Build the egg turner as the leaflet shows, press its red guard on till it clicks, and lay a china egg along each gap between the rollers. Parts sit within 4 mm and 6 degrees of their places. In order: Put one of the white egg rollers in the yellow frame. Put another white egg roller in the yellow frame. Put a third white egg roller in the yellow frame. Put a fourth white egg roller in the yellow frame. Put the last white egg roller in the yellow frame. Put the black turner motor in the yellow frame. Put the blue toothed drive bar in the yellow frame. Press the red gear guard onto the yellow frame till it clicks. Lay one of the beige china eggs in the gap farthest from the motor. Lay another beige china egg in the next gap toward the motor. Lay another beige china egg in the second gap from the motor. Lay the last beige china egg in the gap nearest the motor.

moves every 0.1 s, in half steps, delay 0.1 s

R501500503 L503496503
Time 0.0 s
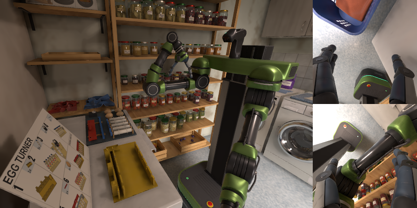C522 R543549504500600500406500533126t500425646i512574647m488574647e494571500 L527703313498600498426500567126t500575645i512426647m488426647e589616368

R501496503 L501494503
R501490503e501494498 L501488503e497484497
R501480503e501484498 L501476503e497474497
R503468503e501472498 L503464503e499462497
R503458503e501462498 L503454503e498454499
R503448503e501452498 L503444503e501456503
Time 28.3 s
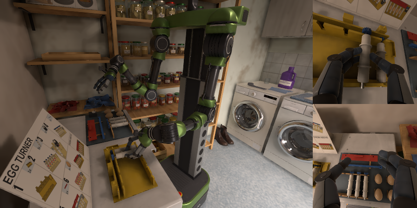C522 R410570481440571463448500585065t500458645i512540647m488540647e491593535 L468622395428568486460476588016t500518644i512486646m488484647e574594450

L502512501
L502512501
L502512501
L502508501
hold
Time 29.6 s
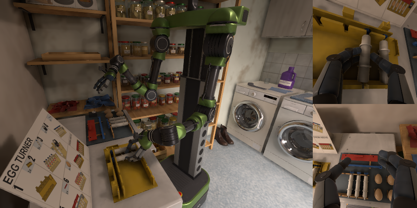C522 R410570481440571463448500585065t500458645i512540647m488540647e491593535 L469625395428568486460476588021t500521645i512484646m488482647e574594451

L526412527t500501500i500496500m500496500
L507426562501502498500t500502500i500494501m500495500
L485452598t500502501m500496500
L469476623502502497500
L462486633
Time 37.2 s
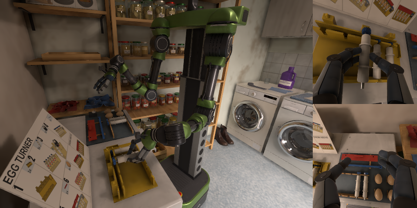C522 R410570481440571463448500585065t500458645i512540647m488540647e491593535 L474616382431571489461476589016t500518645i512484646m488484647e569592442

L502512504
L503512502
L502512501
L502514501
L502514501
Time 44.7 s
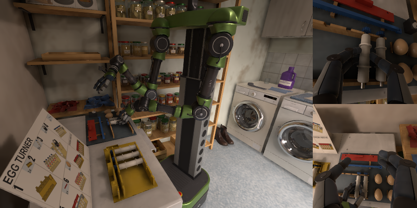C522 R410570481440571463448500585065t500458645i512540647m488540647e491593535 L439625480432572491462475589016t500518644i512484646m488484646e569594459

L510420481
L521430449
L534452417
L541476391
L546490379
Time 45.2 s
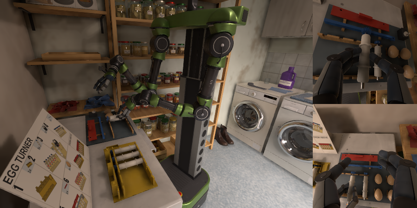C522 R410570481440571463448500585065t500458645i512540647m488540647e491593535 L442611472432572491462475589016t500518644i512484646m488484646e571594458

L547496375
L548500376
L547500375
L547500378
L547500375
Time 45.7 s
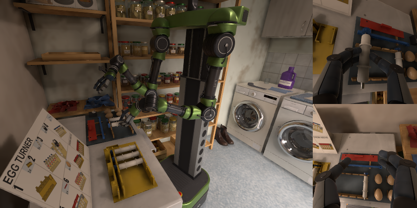C522 R410570481440571463448500585065t500458645i512540647m488540647e491593535 L452610445431572491462475589016t500518644i512484646m488484646e578594457

L547500375
L547500375
L547500375
L547502375
L547500375
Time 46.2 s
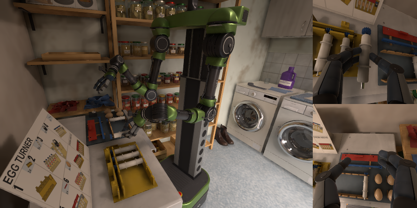C522 R410570481440571463448500585065t500458645i512540647m488540647e491593535 L462610418431572491462475589016t500517644i512484646m488484646e576594454

L547500375
L547500375
L547500375
L547502378
L545506386
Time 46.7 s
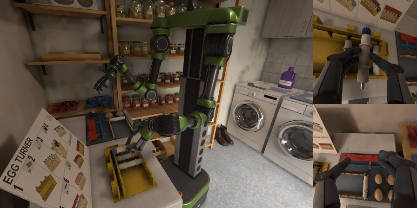C522 R410570481440571463448500585065t500458645i512540647m488540647e491593535 L472611390431572491462475589016t500517644i512484646m488484646e570593445

L539514401
L528526432
L515534462
L507526486
hold
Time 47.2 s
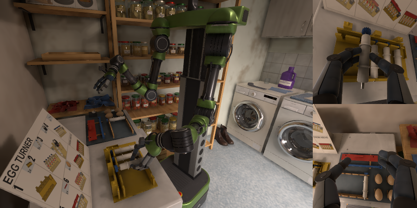C522 R410570481440571463448500585065t500458645i512540647m488540647e491593535 L479615370431572491462475589016t500517644i512484646m488484646e567591434

L502502501
hold
hold
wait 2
L502502504498498503500
L502506504496494509500
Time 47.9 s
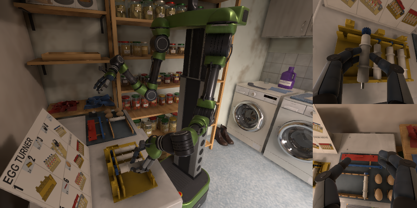C522 R410570481440571463448500585065t500458645i512540647m488540647e491593535 L479617370431572491462475589016t500517644i512484646m488484646e567590434

L503510507494492513500
L502512504
L502512504
L502512501
L502512501
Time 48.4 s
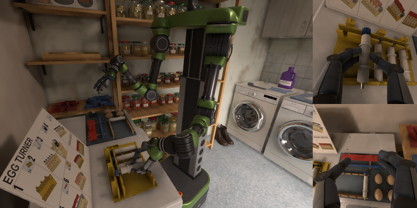C522 R410570481440571463448500585065t500458645i512540647m488540647e491593535 L479619371428568486460476588016t500517644i512484646m488484646e569592438

L500512500
L502512501
L502512501
L502512501
L502514501
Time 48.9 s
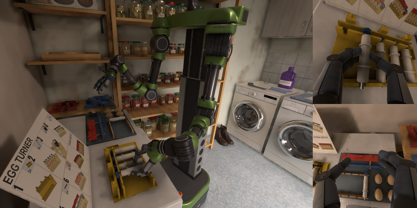C522 R410570481440571463448500585065t500458645i512540647m488540647e491593535 L479623370428568486460476588016t500517644i512484646m488484646e570592438

L502514501
L502512501
L502512501
L502508501
hold
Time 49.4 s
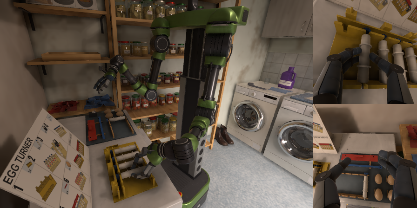C522 R410570481440571463448500585065t500458645i512540647m488540647e491593535 L479626370428568486460476588016t500517644i512484646m488484646e570592438

hold
Lt500487495i500511496
Lt500494498i500505498m500506498
Lt500501500i500499500m500499500
L501498503t500502500i500498500m500498500
L502496501t500503500i500497500m500497500
L510480499t500503500i500497500m500497500
L517460499t500501500i500499500m500499500
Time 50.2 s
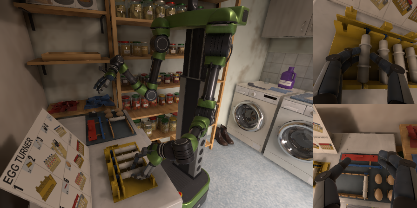C522 R410570481440571463448500585065t500458645i512540647m488540647e491593535 L479626370428568486460476588021t500520645i512482646m488481646e569592438

L526432505t500501500i500498500m500498500
L526418515t500501500i500497500m500498500
L510428550t500502500i500496500m500497500
L487450585
L469472612t500502500
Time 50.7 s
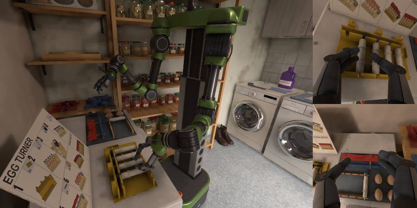C522 R410570481440571463448500585065t500458645i512540647m488540647e491593535 L483613373428568486460476588027t500522645i512479646m488478646e571592440

L461484620501502498500t500502501
L457492623
L457494623
L458494621
L458494621503502499500
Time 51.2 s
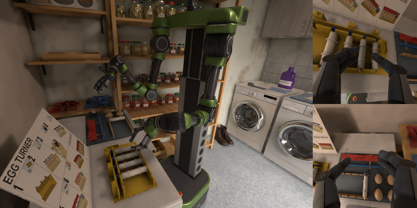C522 R410570481440571463448500585065t500458645i512540647m488540647e491593535 L474609398429569486460476588031t500525646i512477646m488477646e577594453

L458494621
L457494623
L458494621
L458494621500502500500
L458492621501502498500
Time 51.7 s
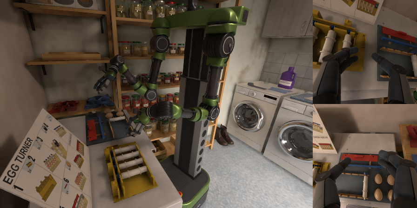C522 R410570481440571463448500585065t500458645i512540647m488540647e491593535 L465608425429570487460476588031t500525646i512477646m488477646e583594459

L457492623
L457492623
L457494623502502501500
L458494621
L458494621503502499500
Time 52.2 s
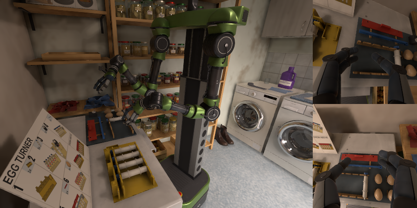C522 R410570481440571463448500585065t500458645i512540647m488540647e491593535 L455607452430571488460476589031t500525646i512477646m488477646e583594458

L458492621501502498500
L458492621501502498500
L460496615
L463502603503502499500
L470516574
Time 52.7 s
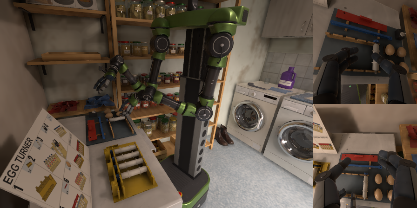C522 R410570481440571463448500585065t500458645i512540647m488540647e491593535 L445606478431572488460476589031t500525646i512477646m488477646e573594458

L477526545
L487522520
hold
hold
hold
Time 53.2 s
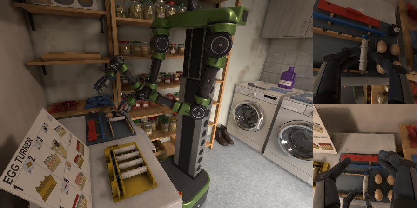C522 R410570481440571463448500585065t500458645i512540647m488540647e491593535 L440610488431572490461475589031t500525646i512477646m488477646e567593460

hold
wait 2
L496520502
L489542505498502499500
L484558506
L481560507
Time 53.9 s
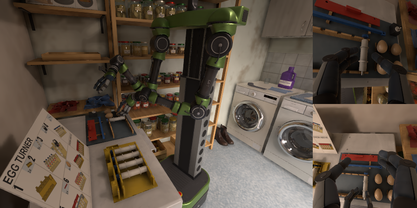C522 R410570481440571463448500585065t500458645i512540647m488540647e491593535 L439613489431572490461476589031t500525646i512477646m488477646e567593461

L482556505
L485546504
L493528503
hold
hold
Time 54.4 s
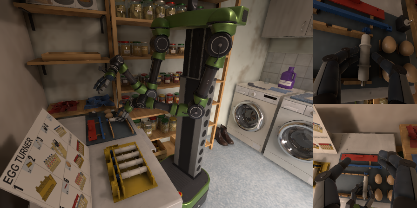C522 R410570481440571463448500585065t500458645i512540647m488540647e491593535 L435625490432572490462476589031t500525646i512477646m488477646e564593461

Lt500495500i500503500m500504500
Li500504500
Lt500495500m500505500
Lt500495500i500504500m500505500
Lt500495500i500504500m500505500
